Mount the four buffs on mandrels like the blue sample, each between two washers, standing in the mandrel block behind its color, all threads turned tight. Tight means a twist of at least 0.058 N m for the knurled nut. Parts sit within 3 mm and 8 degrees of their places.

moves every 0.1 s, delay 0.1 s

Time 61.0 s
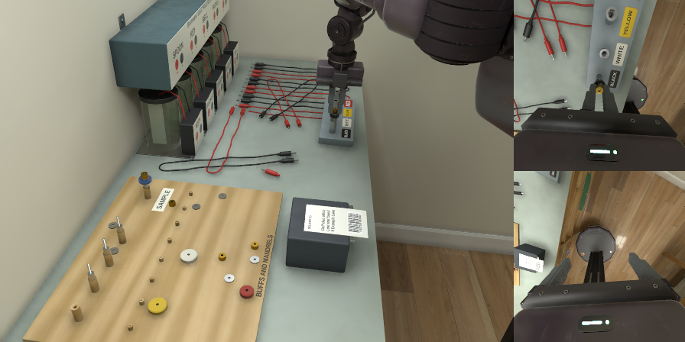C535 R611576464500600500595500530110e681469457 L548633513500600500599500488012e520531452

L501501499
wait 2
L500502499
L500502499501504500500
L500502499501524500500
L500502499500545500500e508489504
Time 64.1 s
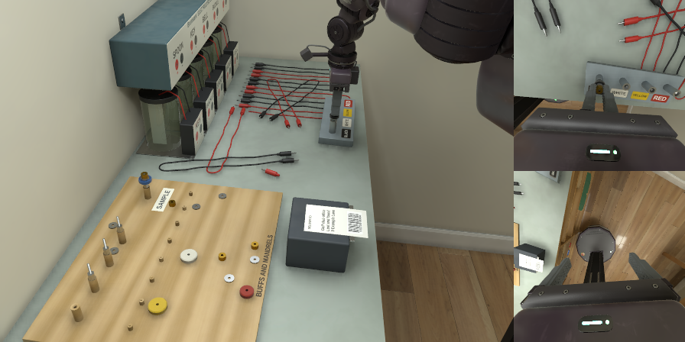C535 R611576464500600500595500530110e680469458 L548634513500600500514500599021e524525453

hold
L501498498500496500500
L500496498500476500500
L499495498500454500500
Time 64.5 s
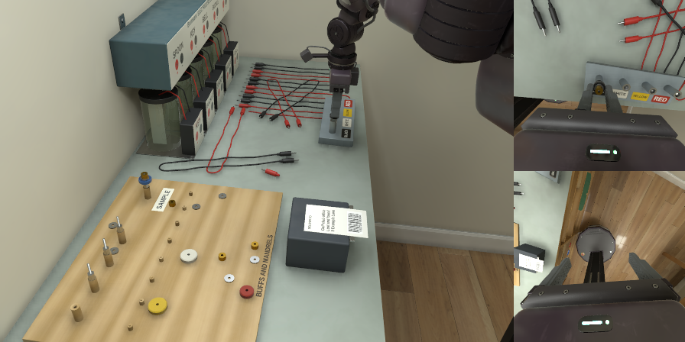C535 R611576464500600500595500530110e680469458 L548634513500600500511500599022e524525453

L499497499500445500500
L500499499500444500500
L500500499500443500500
L500499499500443500500
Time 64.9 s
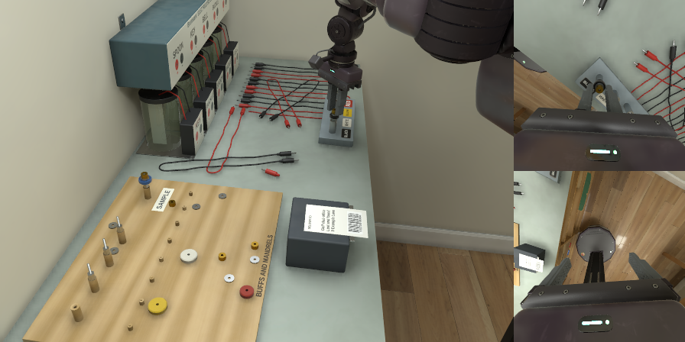C535 R611576464500600500595500530110e680469458 L548633513500600500439500579022e521530452

L500499498500443500500
L501499498500443500500
L501500499500443500500e502506500
L500500499500444500500
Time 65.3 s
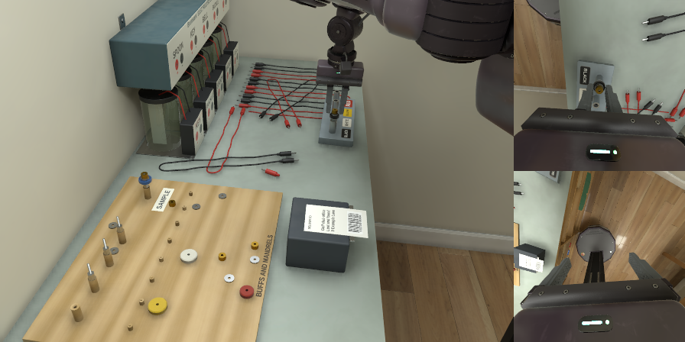C535 R611576464500600500595500530110e680469458 L548633513500600500400500492022e519537451

L501499499500444500500e502500500
L501499498500443500500
L501498499500443500500e502502501
L500500499500443500500e503498501
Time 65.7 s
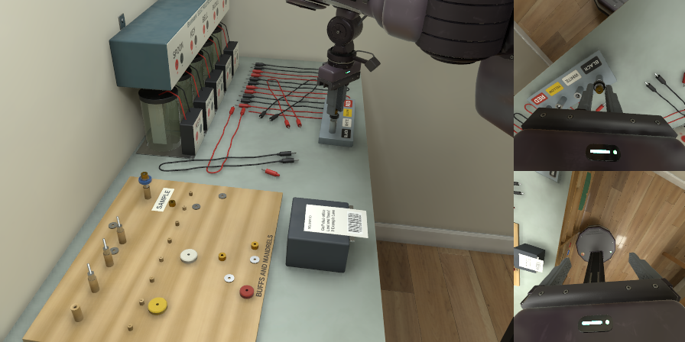C535 R611576464500600500595500530110e681469457 L548633513500600500433500426022e518538450

L500499499500444500500e503499503
L500499499500444500500e503500503
L500499499500443500500e502501501
L501499499500443500500e502503500
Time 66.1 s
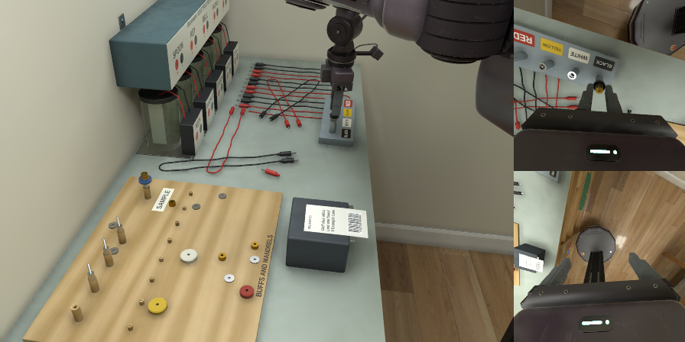C535 R611576464500600500595500530110e680469457 L548633513500600500513500401022e518537451

L500500498500443500500e503500503
L500499499500443500500e503500502
L501499499500444500500e503503502
L500500498500443500500e502503501
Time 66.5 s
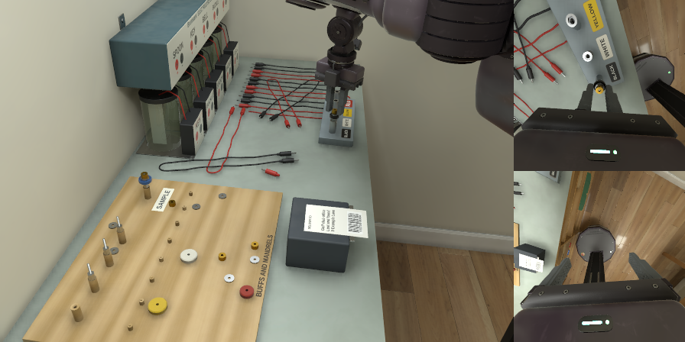C535 R611576464500600500595500530110e680469457 L548633513500600500585500447022e518537450

L500499499500443500500e502503500
L500499499500447500478
L500499498500468500500
L500499498500489500500
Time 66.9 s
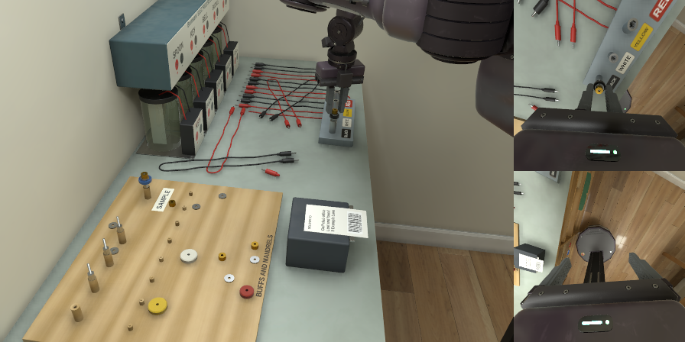C535 R611576464500600500595500530110e681469457 L548633513500600500596500529022e518539450

L501499499
hold
hold
L501499499500504499500
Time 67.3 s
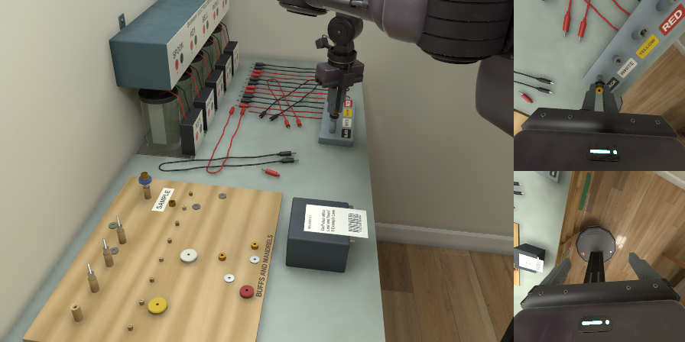C535 R611576464500600500595500530110e681469457 L548633513499600500593501538013e518540450

L501499499500524499500e503492502
L501499499500545500500
L501500499501553500500
L501500499501555500500
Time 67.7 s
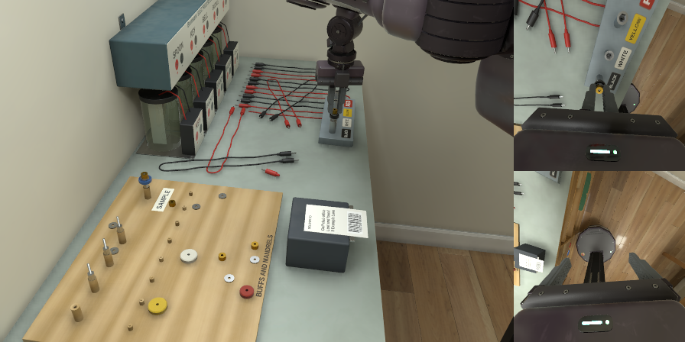C535 R611576464500600500595500530110e680469457 L548633513500600500600500493013e519537451

L501499498500555500500e506486505
L501499498500555500500
L501499499500555500500
L501499498500555500500
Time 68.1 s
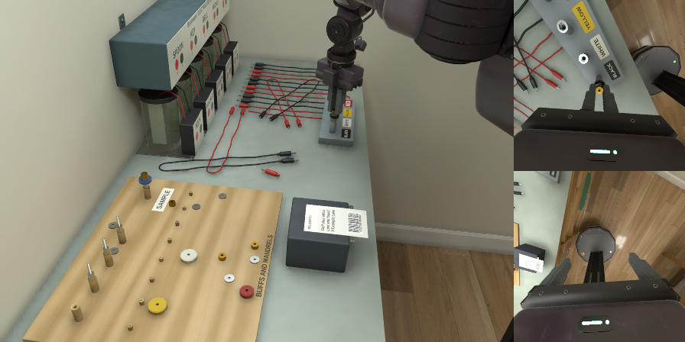C535 R611576464500600500595500530110e680469457 L548633513500600500560500420013e520531452

L501499498500555500500e511487505
L500499498500555500500e509491504
L500499499500555500500e504499502
L500499499501555500500e502501501
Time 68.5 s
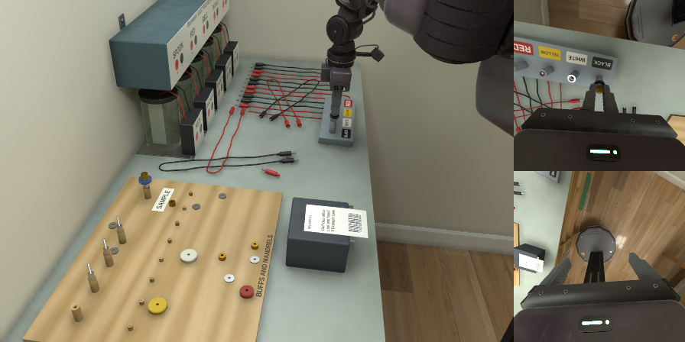C535 R611576464500600500595500530110e680469457 L548633513500600500480500402013e523526453

L500499499501555500500e502500501
L500499499500555500500e503502502
L500499499500555500500e503503502
L500499499501556500500e502501501
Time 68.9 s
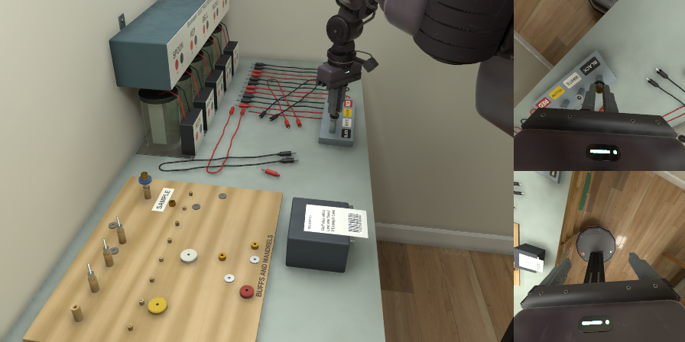C535 R611576464500600500595500530110e681469457 L548633513500600499409500459013e523526453

L500499499501555500500e502501501
L500499499500555500500e503503502
L501499499500556500500e503503502
L501499499501556500500e501504501
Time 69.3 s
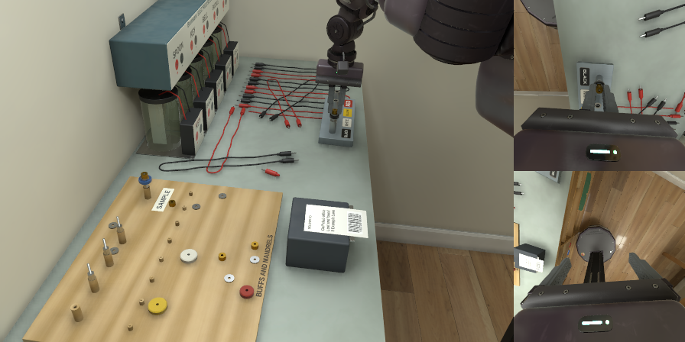C535 R611576464500600500595500530110e681469457 L548633513500600499409500542013e523526453

L501499499501555500500e502500501
L501499499500555499500e502500501
L501499499500555500500e502501501
L501499499500551500510
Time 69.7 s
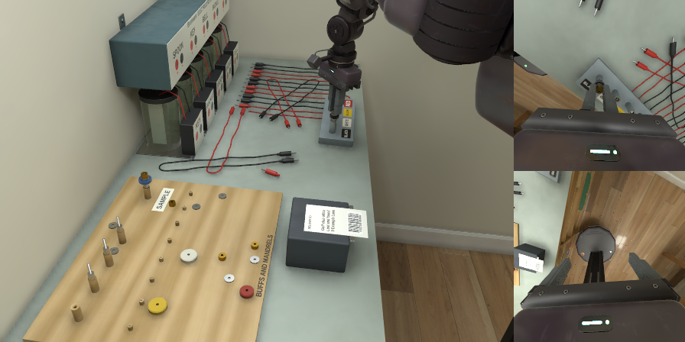C535 R611576464500600500595500530110e680469457 L548633513500600500462500592013e523526453

L501499499500532500509e504498502
hold
hold
hold
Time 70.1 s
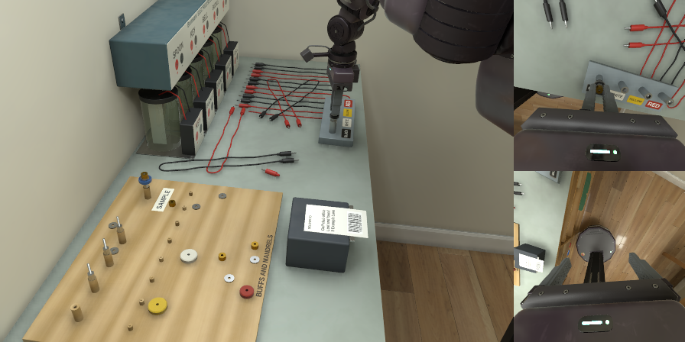C535 R611576464500600500595500530110e680469457 L548633513499600500499500600015e524525453

L500499498500500500500
hold
hold
L500500499
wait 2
L500499499500477500500
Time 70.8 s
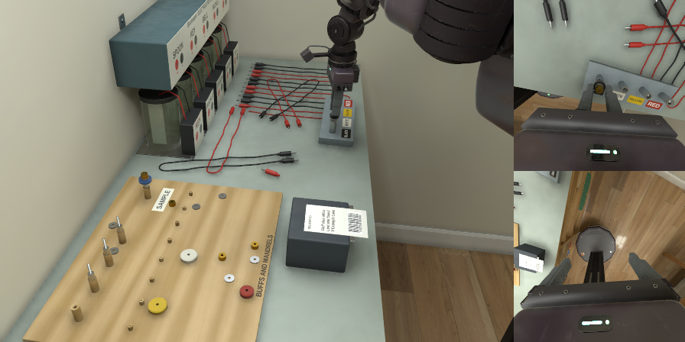C535 R611576464500600500595500530110e680469457 L548633513499600500499500600022e524525453

L500499499500453500500
L500499498500445500500
L500499498500445500500
L500500499500445500500
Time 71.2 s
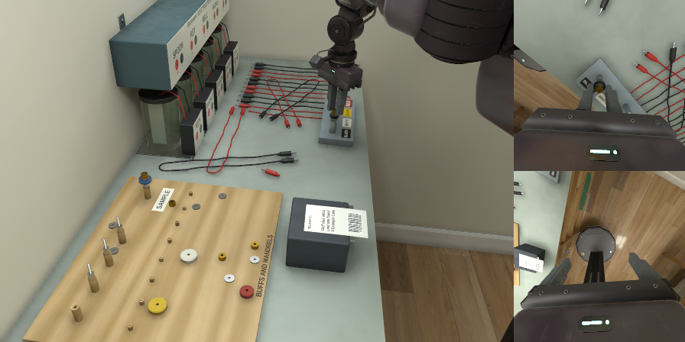C535 R611576464500600500595500530110e680469457 L548633513500600500437500578022e521529452

L500500499500445500500
L501499499500445500500
L501499499500445500500
L500499499500445500500e501505500
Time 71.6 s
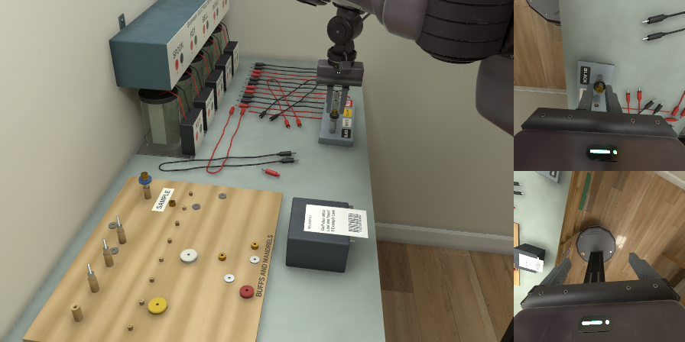C535 R611576464500600500595500530110e680469457 L548633513500600499400500505022e519536451

L500499498500445500500
L501499499500445500500e502501501
L500500498500444500500e502500502
L501498499500445501500e503501501
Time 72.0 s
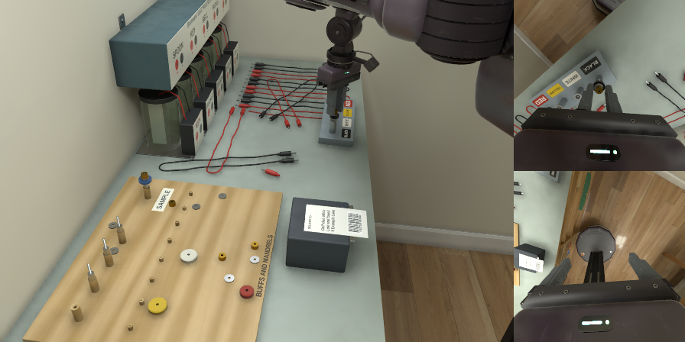C535 R611576464500600500595500530110e681469457 L548633513501600500430500428022e518538451

L501499499500445500500e503502503
L500499499500445500500e503501503
L500499499500444500500e503500503
L501499499500444500500e503500502
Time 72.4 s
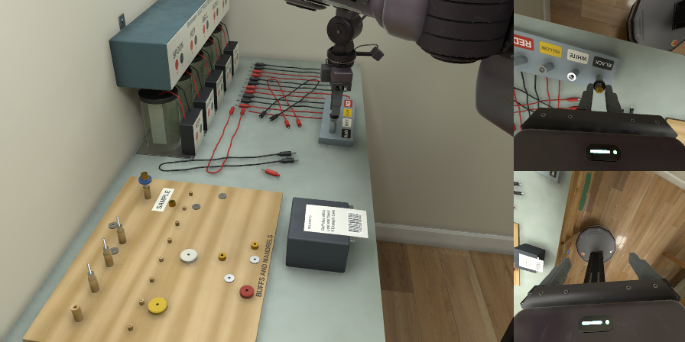C535 R611576464500600500595500530110e680469457 L548633513500600500508500400022e518538450

L500499499500445500500e502503501
L500499498500445500500e502502502
L500500498500445500500e502501501
L500499499500445500500e503500502
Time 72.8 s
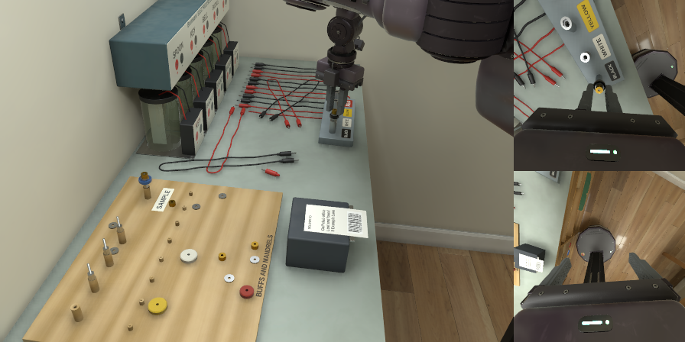C535 R611576464500600500595500530110e680469457 L548633513500600500586500449022e518538450

L500499499500445500500e503501502
L501499499500445500500e503502502
L501499499500448500478
L500499499500468500500
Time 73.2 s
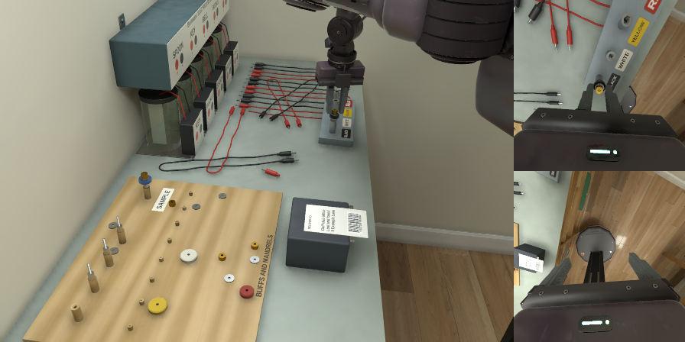C535 R611576464500600500595500530110e680469457 L548633513500600500598500519022e518538450

L500500498500489500500
hold
hold
hold
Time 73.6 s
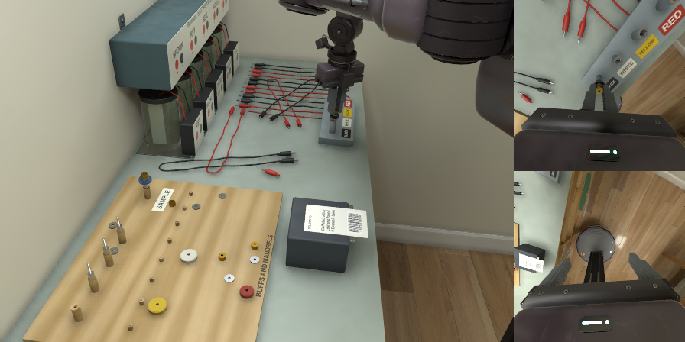C535 R611576464500600500595500530110e681469457 L548633513500600500593500538012e518540450

L500499498500504500500
L500499499500524500500e504494503
L500499499500545500500
L501499499500553500500e506488504
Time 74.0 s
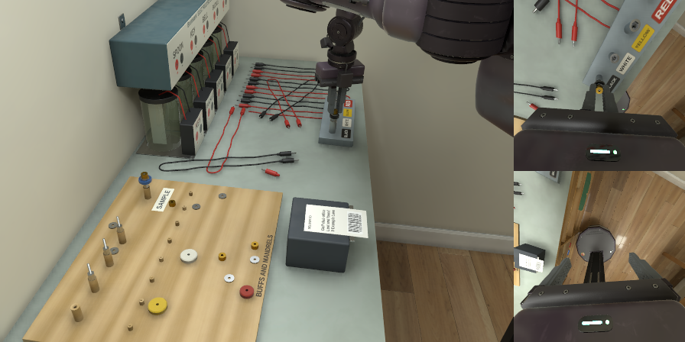C535 R611576464500600500595500530110e681469457 L548633513500600500599500513012e518538450

L501499499500555500500
L501499499501555500500
L501499499501555500500e505485504
L500499499500555500500
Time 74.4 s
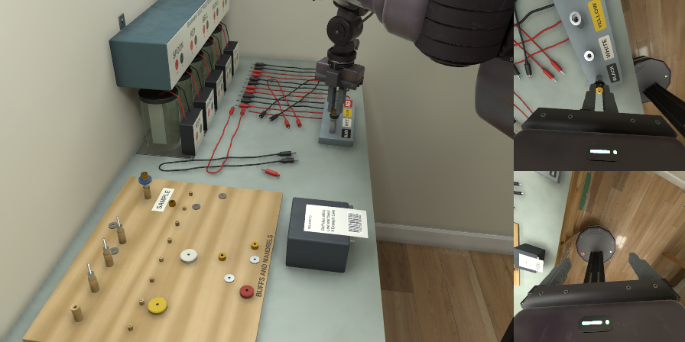C535 R611576464500600500595500530110e681470457 L548633513500600500576500435012e519533451

L500499499500555500500
L501499498501555500500
L501499499501555500500
L500499499500555500500e504500502
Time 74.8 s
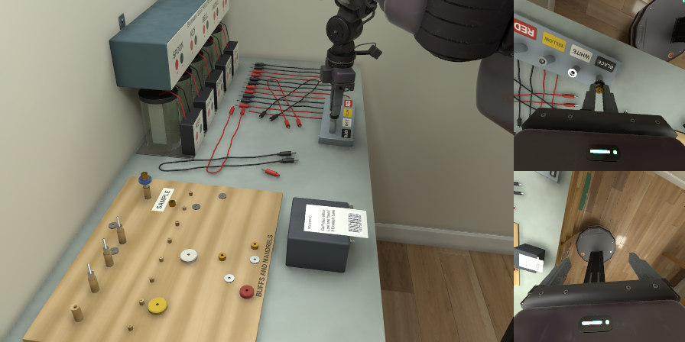C535 R611576464500600500595500530110e680468458 L548633513501600500501500400012e522527452

L500499499500555500500e501505501
L501499499501555500500e502502501
L501499499501555500500e504501502
L501499499500555500500e501501501
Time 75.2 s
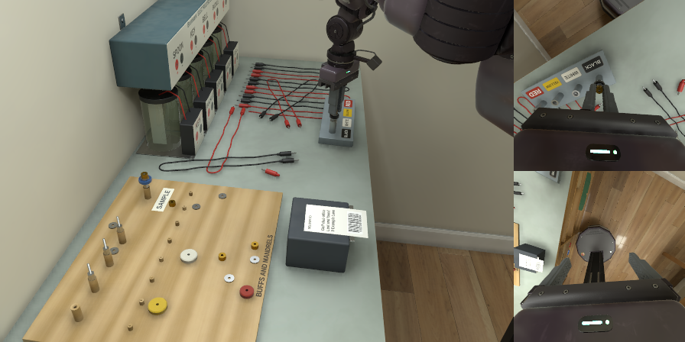C535 R611576464500600500595500530110e681469457 L548633513500600500419500441012e523526453

L501499499500555500500e501503501
L501499499500556500500e501502501
L501499499500556500500e502498501
L501499499500555499500e502499501
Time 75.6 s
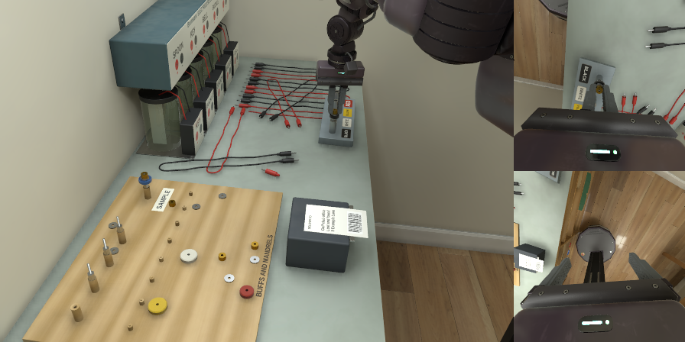C535 R611576464500600500595500530110e681469457 L548633513500600499401500511012e523526453

L501499499500555499500e499502500
L501499499500555500500e501503501
L501499499500555500500e501502501
L501499499500555500500e501502501
